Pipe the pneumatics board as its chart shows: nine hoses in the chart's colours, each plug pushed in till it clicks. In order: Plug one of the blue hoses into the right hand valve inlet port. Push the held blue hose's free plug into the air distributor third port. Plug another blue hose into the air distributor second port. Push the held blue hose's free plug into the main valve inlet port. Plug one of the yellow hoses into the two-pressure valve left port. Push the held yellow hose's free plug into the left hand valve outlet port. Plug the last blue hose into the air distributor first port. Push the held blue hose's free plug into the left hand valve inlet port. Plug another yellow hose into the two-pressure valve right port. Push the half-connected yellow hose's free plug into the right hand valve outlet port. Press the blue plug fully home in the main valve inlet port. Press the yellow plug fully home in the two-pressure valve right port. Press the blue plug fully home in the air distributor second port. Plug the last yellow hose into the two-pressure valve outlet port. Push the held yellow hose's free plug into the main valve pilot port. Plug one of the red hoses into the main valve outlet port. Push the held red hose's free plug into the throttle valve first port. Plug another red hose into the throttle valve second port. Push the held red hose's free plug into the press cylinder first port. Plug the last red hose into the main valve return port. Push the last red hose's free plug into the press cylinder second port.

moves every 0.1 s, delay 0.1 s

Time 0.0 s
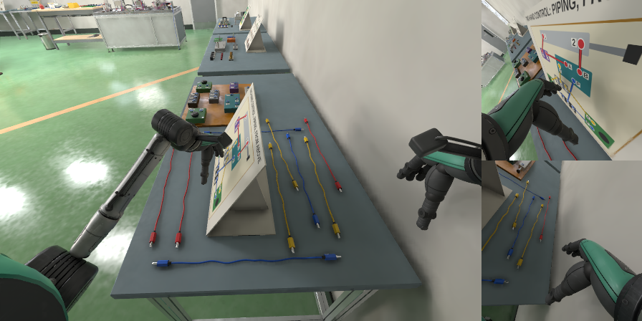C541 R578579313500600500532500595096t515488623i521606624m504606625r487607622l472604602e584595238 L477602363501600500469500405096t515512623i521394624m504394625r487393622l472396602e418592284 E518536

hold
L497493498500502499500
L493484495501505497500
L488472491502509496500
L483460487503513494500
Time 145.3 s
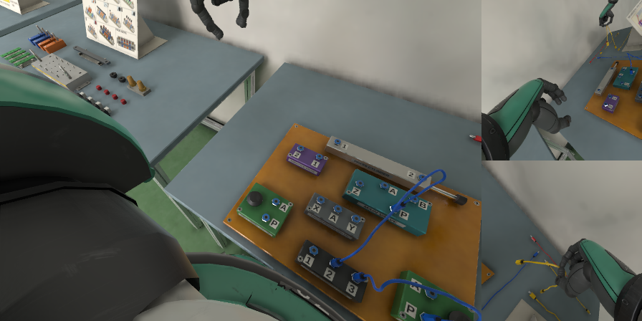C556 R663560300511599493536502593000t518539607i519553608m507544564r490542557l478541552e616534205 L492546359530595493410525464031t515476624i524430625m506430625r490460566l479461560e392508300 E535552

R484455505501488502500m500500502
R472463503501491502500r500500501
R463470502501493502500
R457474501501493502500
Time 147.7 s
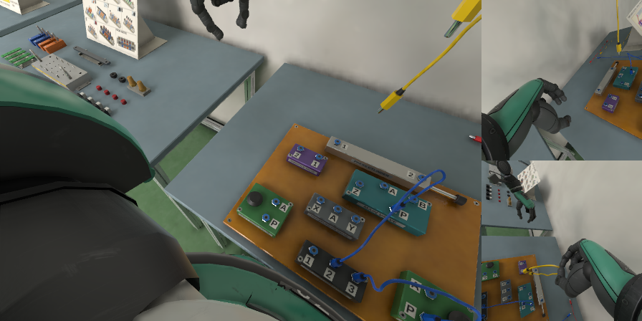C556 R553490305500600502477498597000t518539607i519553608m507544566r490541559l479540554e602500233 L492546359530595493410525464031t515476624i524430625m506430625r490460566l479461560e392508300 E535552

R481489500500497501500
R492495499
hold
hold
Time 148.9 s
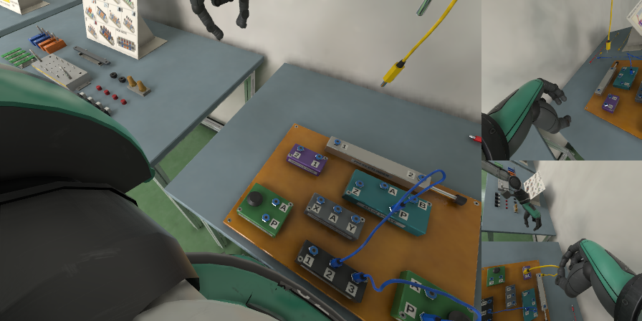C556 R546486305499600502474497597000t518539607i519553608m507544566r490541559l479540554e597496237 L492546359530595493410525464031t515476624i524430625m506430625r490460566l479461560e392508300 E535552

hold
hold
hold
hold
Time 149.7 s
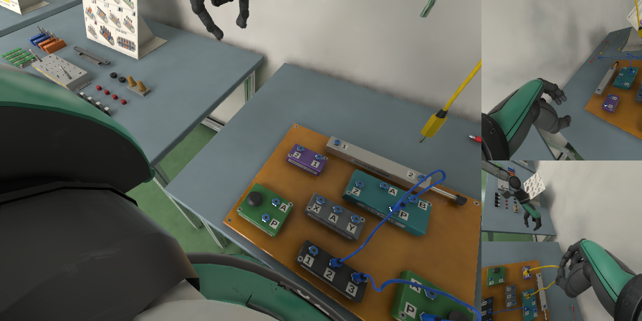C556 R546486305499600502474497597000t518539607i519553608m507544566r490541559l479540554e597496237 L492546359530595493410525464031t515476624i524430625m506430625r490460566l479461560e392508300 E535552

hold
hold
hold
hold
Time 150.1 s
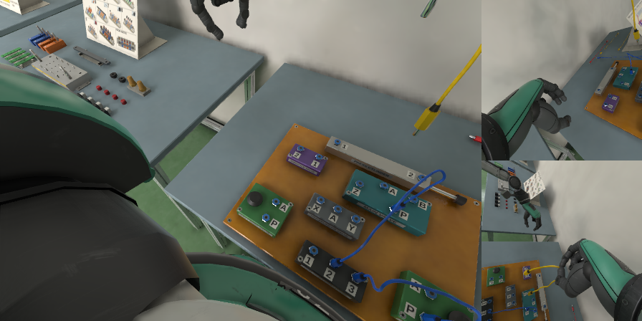C556 R546486305499600502474497597000t518539607i519553608m507544566r490541559l479540554e597496237 L492546359530595493410525464031t515476624i524430625m506430625r490460566l479461560e392508300 E535552

hold
hold
hold
hold
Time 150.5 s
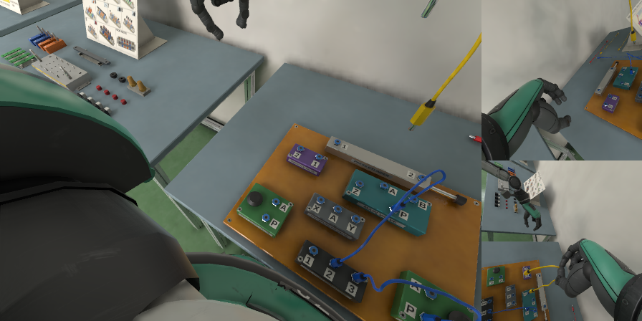C556 R546486305499600502474497597000t518539607i519553608m507544566r490541559l479540554e597496237 L492546359530595493410525464031t515476624i524430625m506430625r490460566l479461560e392508300 E535552

hold
hold
hold
hold
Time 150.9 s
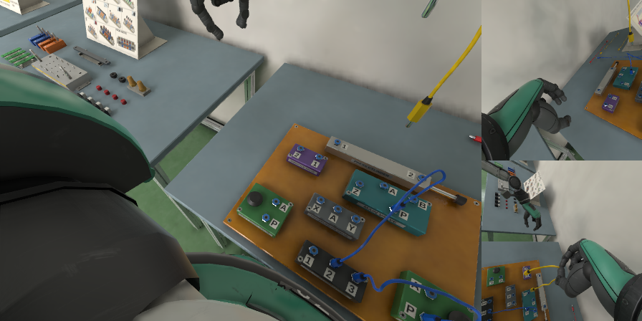C556 R546486305499600502474497597000t518539607i519553608m507544566r490541559l479540554e597496237 L492546359530595493410525464031t515476624i524430625m506430625r490460566l479461560e392508300 E535552

hold
hold
hold
hold
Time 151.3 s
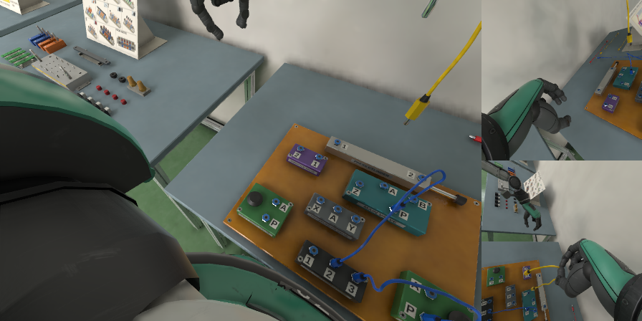C556 R546486305499600502474497597000t518539607i519553608m507544566r490541559l479540554e597496237 L492546359530595493410525464031t515476624i524430625m506430625r490460566l479461560e392508300 E535552

hold
hold
hold
hold
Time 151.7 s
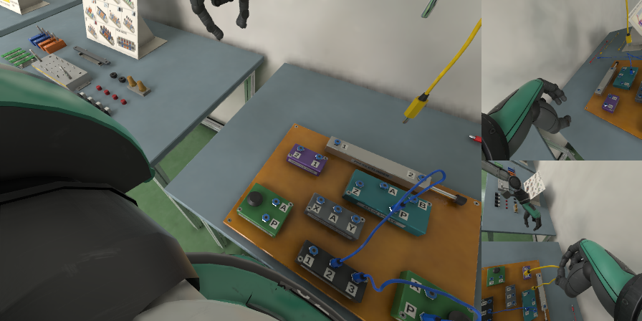C556 R546486305499600502474497597000t518539607i519553608m507544566r490541559l479540554e597496237 L492546359530595493410525464031t515476624i524430625m506430625r490460566l479461560e392508300 E535552

B498501500
B489504501
B479507501
B475509501
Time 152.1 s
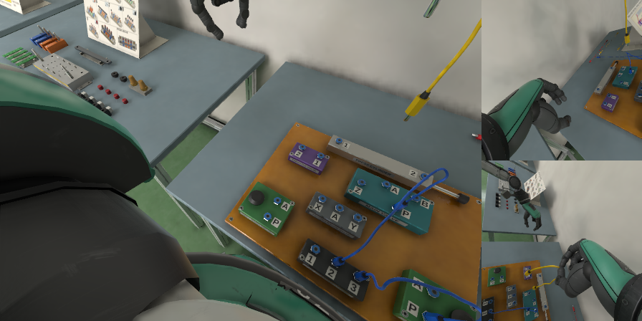C556 R546486305498600502474498597000t518539607i519553608m507544566r490541559l479540554e597496237 L491546358529595492410525464031t515476624i524430625m506430625r490460566l479461560e392508300 E535552

B481507501
hold
hold
hold
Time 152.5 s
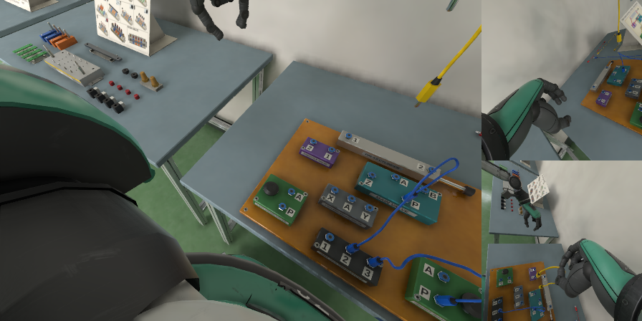C556 R546485305500600503474497597000t518539607i519553608m507544566r490541559l479540554e599496239 L492545359531595493411526464031t515476624i524430625m506430625r490460566l479461560e394508301 E535552

hold
hold
hold
hold
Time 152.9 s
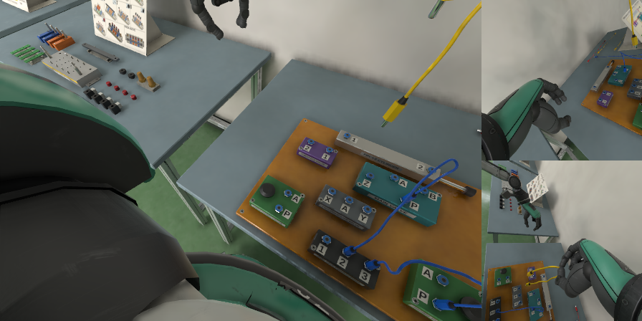C556 R546486305499600502474497597000t518539607i519553608m507544566r490541559l479540554e597496237 L492546359530595493410525464031t515476624i524430625m506430625r490460566l479461560e392508300 E535552

hold
R504501503
hold
hold
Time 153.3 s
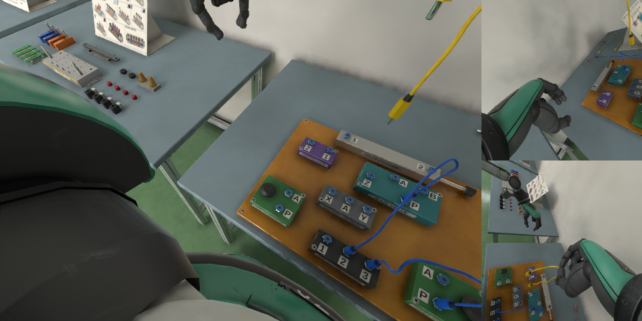C556 R546486305499600502474497597000t518539607i519553608m507544566r490541559l479540554e597496237 L492546359530595493410525464031t515476624i524430625m506430625r490460566l479461560e392508300 E535552

hold
hold
R500500499
hold
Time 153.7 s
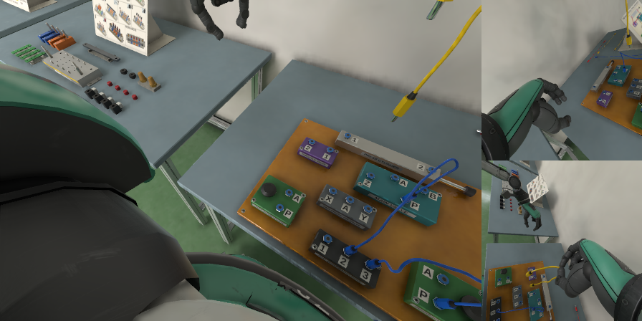C556 R546486305499600503474497597000t518539607i519553608m507544566r490541559l479540554e598496237 L492546359530595493410526464031t515476624i524430625m506430625r490460566l479461560e392508300 E535552

hold
hold
R500501500
R500508500
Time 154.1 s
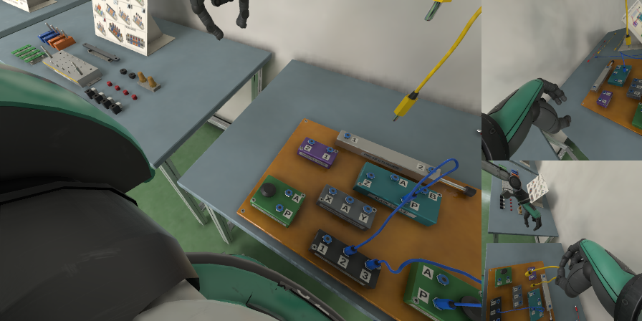C556 R546486305499600502474497597000t518539607i519553608m507544566r490541559l479540554e597496237 L492546359530595493410525464031t515476624i524430625m506430625r490460566l479461560e392508300 E535552

R500517500
R500530501
R500540501500500499500
R500545501
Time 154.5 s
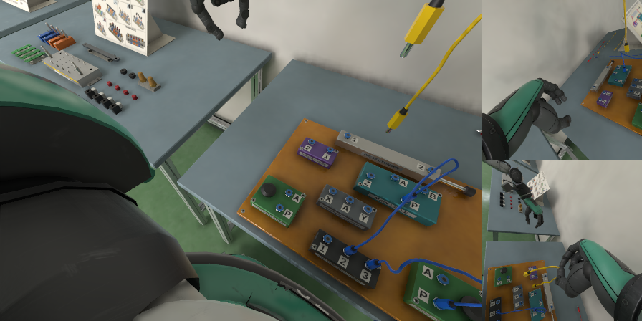C556 R546496305499600503474497597000t518539607i519553608m507544566r490541559l479540554e601501236 L492546359530595493410525464031t515476624i524430625m506430625r490460566l479461560e392508300 E535552

R500546500
R500546500e513524491
R500545501e512520489
R500545501500500499500e510521490
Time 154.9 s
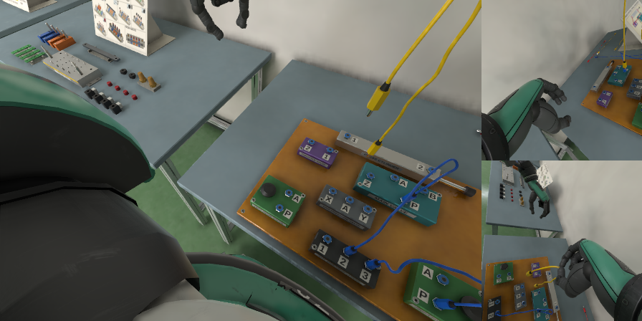C556 R546516306500600503474497596000t518539607i519553608m507544566r490541559l479540554e607512233 L492546359530595493410526464031t515476624i524430625m506430625r490460566l479461560e392508300 E535552

R500543500
R500533500
R500523500
R500511500
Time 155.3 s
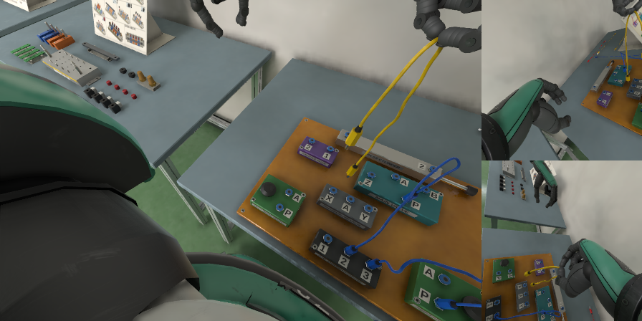C556 R546532305501600503473497596000t518539607i519553608m507544566r490541559l479540554e610520229 L491545358530595493410525464031t515476624i524430625m506430625r490460566l479461560e392508300 E535552

hold
R500500500
hold
hold
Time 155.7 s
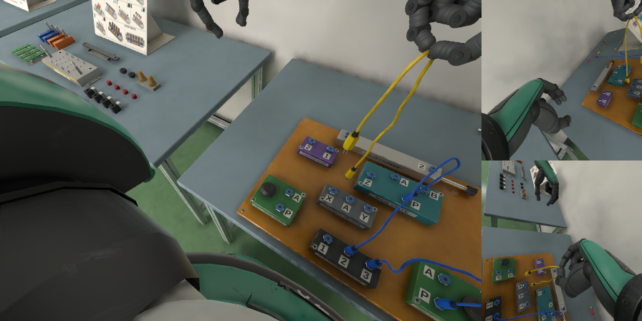C556 R546534305501600503473497596000t518539607i519553608m507544566r490541559l479540554e611522229 L491545359530595493410525464031t515476624i524430625m506430625r490460566l479461560e392508300 E535552

hold
L500500500
L501502501499501499500
L502504503499502498500
L503506505498502498500e500517511
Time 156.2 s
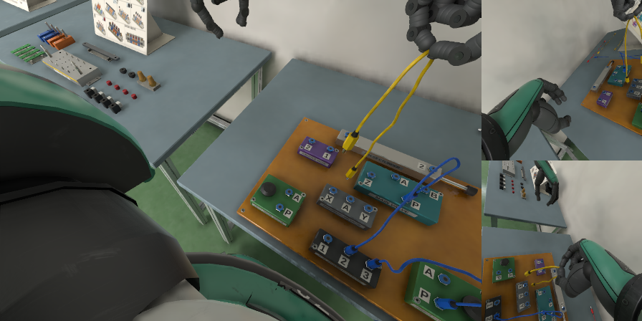C556 R546534305501600503473497596000t518539607i519553608m507544566r490541559l479540554e611522229 L492545359530595492410526464031t515476624i524430625m506430625r490460566l479461560e392509300 E535552

L505508505497503498500e502523515
L508511505497505498500e505526518
L511515505496506497500e508530520
L516516505496507497500e512532522
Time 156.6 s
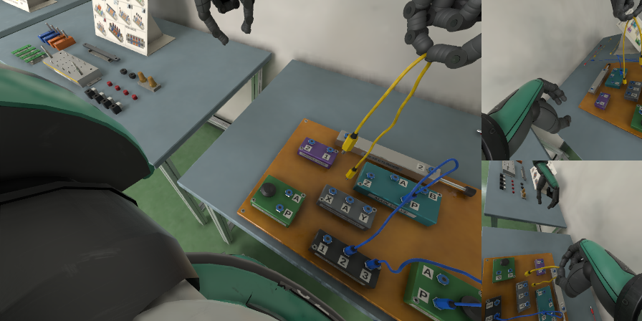C556 R546535306501600503473497596000t518539607i519553608m507544566r490541559l479540554e611522229 L494550361533594487409527468031t515476624i524430625m506430625r490460566l479461560e393518307 E535552

L521519503496508498500e517535524
L525522500495509499500e521535525
L531522497495511499500
L537522494496512500500
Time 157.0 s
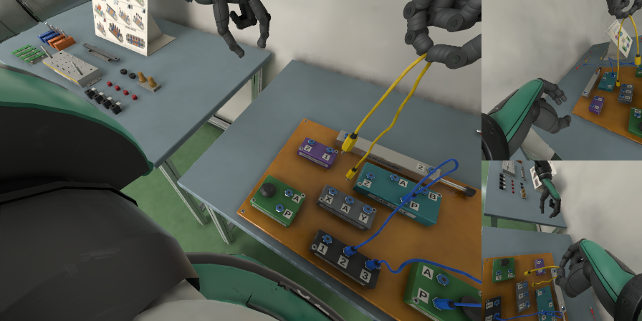C556 R546535306501600503473497596000t518539607i519553608m507544566r490541559l479540554e611522229 L503558361533591476407528477031t515476624i524430625m506430625r490460566l479461560e400533317 E535552

L541523490497513501500e539530525
L545521485497515502500e543525523
L547519480498516503500
L548517475499516504500
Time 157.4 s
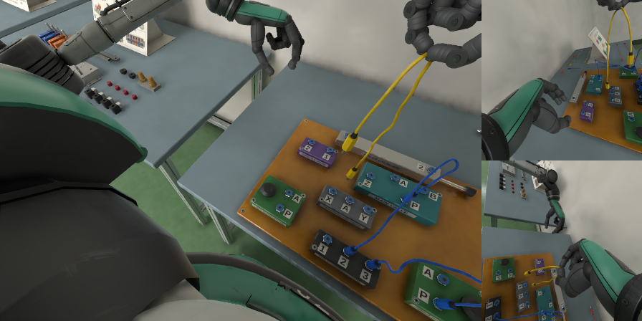C556 R546535306501600503473497596000t518539607i519553608m507544566r490541559l479540554e611522229 L521568356526590464404526496031t515476624i524430625m506430625r490460566l479461560e418547328 E535552

L547514472500517505500
L546512470502517505500
L543509469503516505500
L539507468504515506500
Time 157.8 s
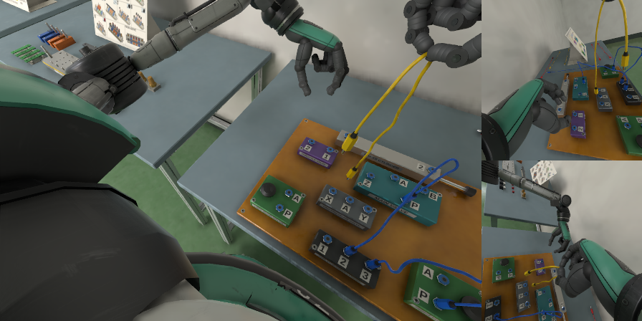C556 R546534306501600503473497596000t518539607i519553608m507544566r490541559l479540554e611522229 L540575344509591459404519521031t515476624i524430625m506430625r490460566l479461560e441554334 E535552

L534505469504514506500
L529503471504513505500
L525502474505511505500
L520501477505509504500
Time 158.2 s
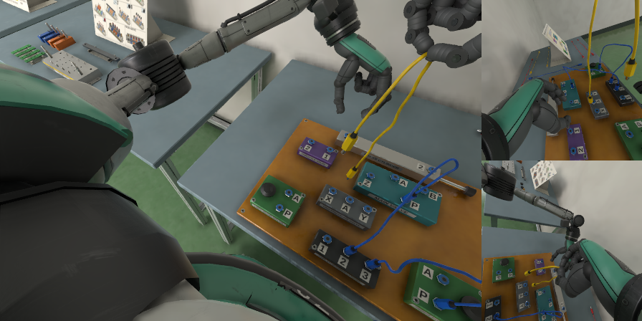C556 R546535306501600503473497596000t518539607i519553608m507544566r490541559l479540554e611522229 L555577331492593464410509543031t515476624i524430625m506430625r490460566l479461560e461553335 E535552

L515500481504508503500
L510500487503506502500
L506500492502503501500e511501497
L502500496501501501500
